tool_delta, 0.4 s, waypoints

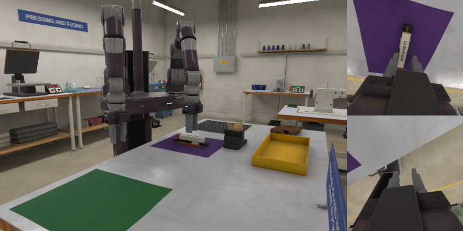R -231 285 967, -1 100 0, -75 0 -66, 36. L 80 259 1042, 0 100 1, -51 1 -86, 36. Base. Camera 1195, 0 19 98, 100 0 0

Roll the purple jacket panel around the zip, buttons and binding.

R572369493502500474500 L583590504501500500500 B500500500
